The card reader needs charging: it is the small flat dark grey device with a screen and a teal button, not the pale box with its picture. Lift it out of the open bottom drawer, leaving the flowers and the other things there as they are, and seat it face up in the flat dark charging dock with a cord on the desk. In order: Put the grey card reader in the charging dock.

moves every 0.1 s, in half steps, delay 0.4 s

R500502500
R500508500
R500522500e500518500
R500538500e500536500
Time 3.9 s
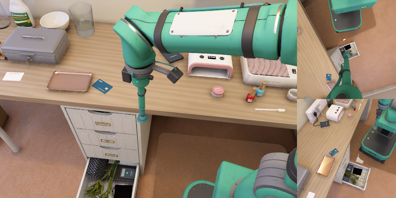C550 R490648355500600500465500406040e572550309

R500546500e500544500
R500542500e502542500
R500534500e502540499
R500520502e502524499
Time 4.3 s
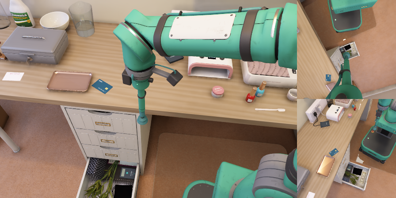C550 R490654355500600500465500406040e572554310

hold
R502502500
hold
hold
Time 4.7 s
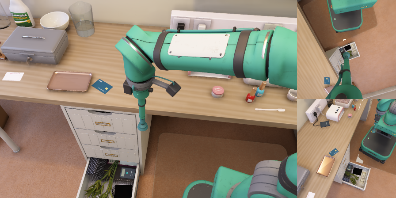C550 R490660355500600500465500406040e572562309

R498512501500504500500
R497524503500508500500
R496544509500516500500
R493560513502524500500
R490578516502530500500
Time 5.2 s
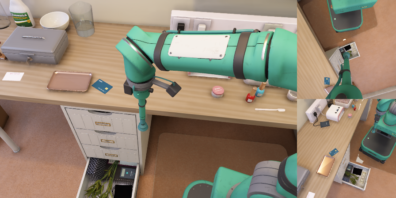C550 R490661355500600500464500407040e572562310

R490588518501534502500
R491592520501534502500
R491592520503534503500
R489594520503536503500
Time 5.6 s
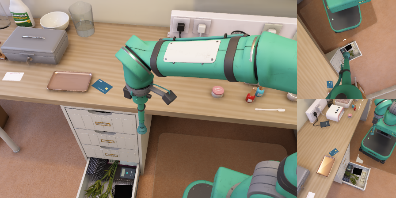C550 R488673358500600501449501414040e566564313

R489592520501536502500
R489592520501536502500
R489592520503536505500
R490590518503536505500
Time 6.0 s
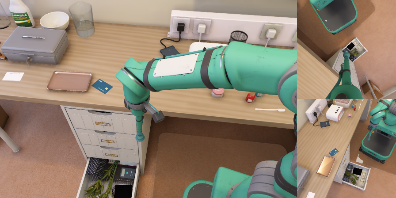C550 R487691362500600502430501429040e557568319

R489590520503536503500
R489592520503536503500
R491592519501534504500
R491592519501534504500
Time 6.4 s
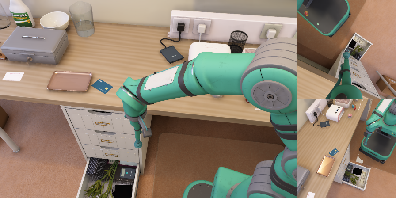C550 R484711366499600503413500451040e546574326

R489592520503536505500
R489592520503536505500
R489592520503536505500
R489592520503536505500
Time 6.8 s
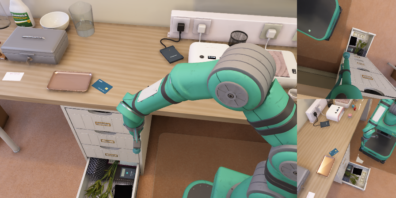C550 R482731371499600504403500476040e534585334

R489590520503534505500
R489590520501534504500
R491592519501536504500
R491592520503536505500
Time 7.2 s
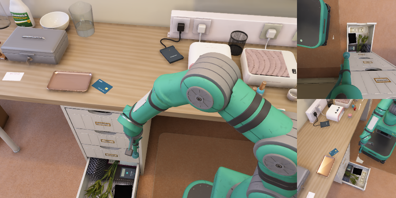C550 R479752375498600505400498504040e524598342

R489592520503536505500
R489590520502536507500
R490592518502534507500
R490592518502534507500
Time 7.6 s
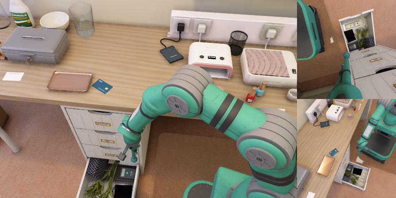C550 R477772379498600506405496531040e516614349

R489590520501536504500
R489590520501536504500
R489592520502534507500
R491594520502534507500
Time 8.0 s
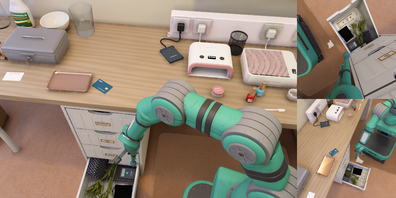C550 R474792384497600508417493556040e511633354

R491596520501534506500
R491594519501528504500
R492590515503522505500
R490586514503518505500
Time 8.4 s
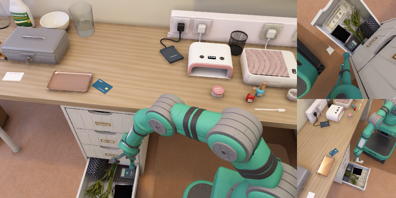C550 R471815388496599509438490578040e508653357

R493586513501512504500
R495580513501508502500
R498572510501506502500
R496560507
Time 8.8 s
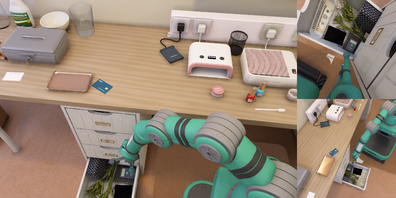C550 R470833392496599510453489588040e508674358

R497542505e517550488
R497526503
hold
hold
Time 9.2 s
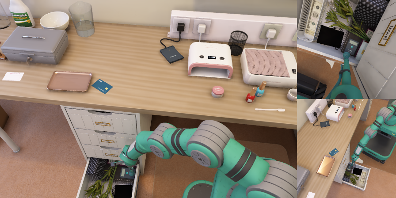C550 R469850394496599510459489590040e510692357

hold
hold
R499510504
R498520508
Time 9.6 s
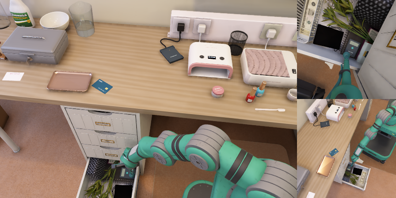C550 R468854395495599511459488590040e512697356

R497534512
R496544516
R497546512
R498540510501500502500
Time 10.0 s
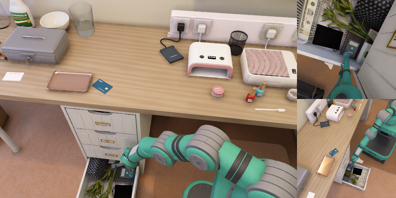C550 R468857396495599511459488590040e513699356

R496532507
R497526503
R498518501
R500516500
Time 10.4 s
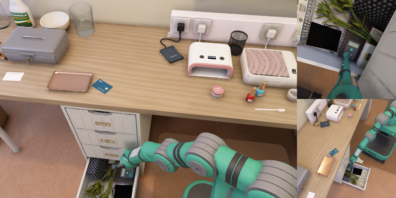C550 R467866398495599511459488590040e516712355

hold
R502506500
R502504500500500500460
hold
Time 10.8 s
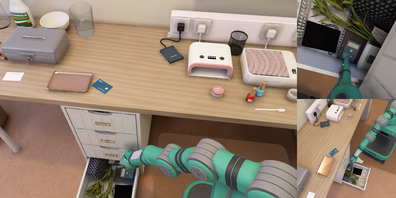C550 R467869399494599511459488590040e518718353

hold
hold
hold
hold
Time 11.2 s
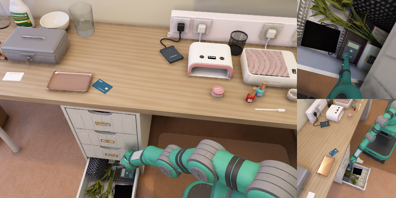C550 R467869399494599511459488590040e518718353

hold
hold
hold
hold
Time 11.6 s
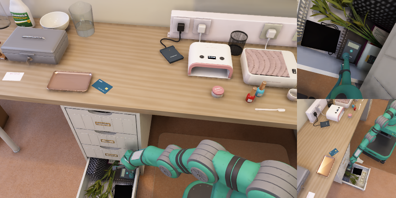C550 R467869399495599511458488590000e518719353

R498508500
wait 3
R500496500
R500482498
R497466497e473438518
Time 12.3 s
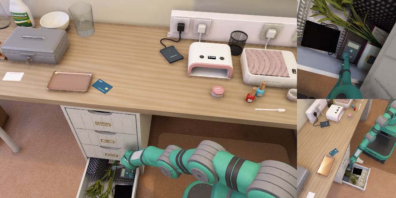C550 R467869399494599511459488590000e518719353

R496458493
R496452491
R497448487e460416519
R495438485
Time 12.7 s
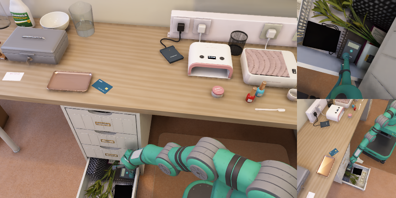C550 R466864398494599511459487590000e515712355

R496432483500502498500
R496430481500504498500
R499430479498504500500
R500426482498506500500
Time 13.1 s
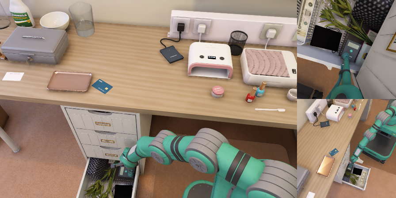C550 R466851395494599511459487590000e508694359

R503424480499508498500
R503420478499508498500
R503416478500510500500
R505414481500512500500
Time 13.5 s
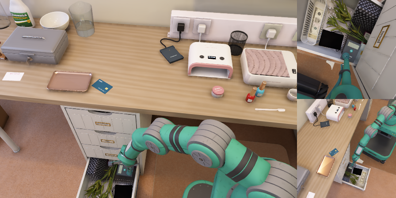C550 R466834390494599511462487592000e505675358

R505412481499512498500
R504406482499512498500
R506402483499512498500
R506398485499512498500
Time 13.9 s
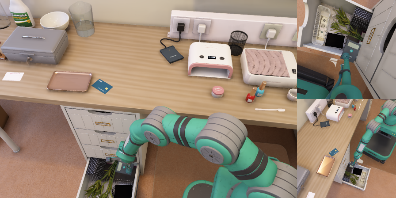C550 R467817386495599512469487594000e505655355

R507394487499512498500
R508390492499514498500
R508388494499514498500
R507388496500514498500
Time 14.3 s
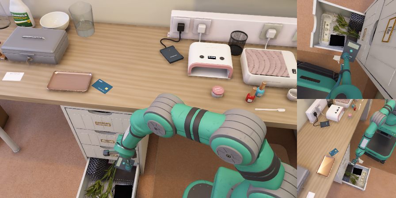C550 R468792382496599511478488597000e508634350

R509388498500514498500
R509388498499514498500
R507386498499512498500
R509388498500512498500
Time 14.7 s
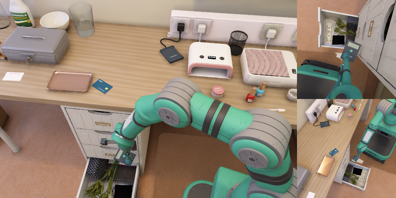C550 R470767380497599511489488599000e516613345

R509388498500514498500
R509388498499514498500
R506386499499514498500
R508388500500514498500
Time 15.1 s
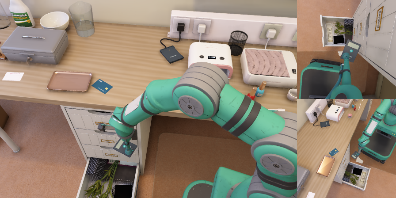C550 R472744380498599511497489599000e527596338

R510388502500514498500
R513390507500514498500
R518392519500516498500
R523396532500516498500
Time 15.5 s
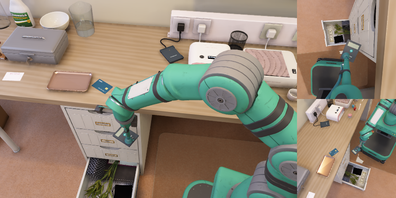C550 R474718379500599511508489599000e538583331

R528404548499516498500
R534418564500516498500
R541436580502516499500
R544454591503514497500
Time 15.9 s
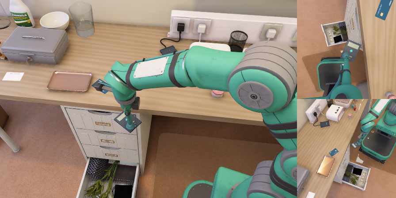C550 R478694383501599511519489598000e548574327

R544472599501512496500
R545488603502512499500
R547502606502510499500
R545510605502508499500
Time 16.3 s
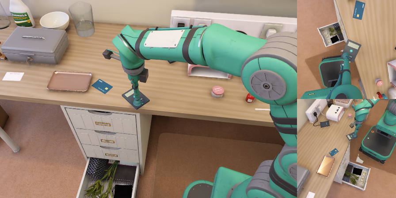C550 R488677403503599510531490594000e552572330

R544516607504508499500
R545518605504508499500
R545518605502508499500
R543516605504508499500
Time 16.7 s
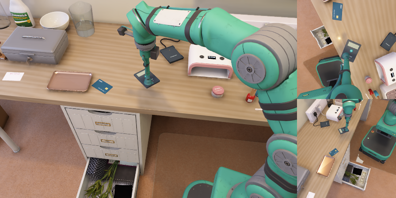C550 R497677423504600509538490592000e550576343

R543518603504508499500
R539514594504508499500
R532514580502506500500
R526510562502504500500
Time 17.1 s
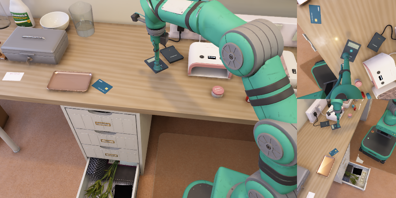C550 R506680447505599510544489589000e549584358

R517508541
R509504523504502499500
hold
hold
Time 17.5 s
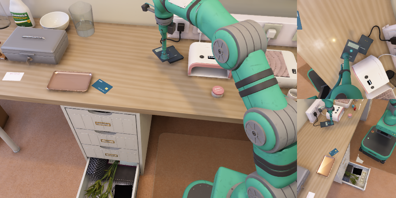C550 R514683466505599509548489587000e549593371

hold
hold
R504508509
R510516519
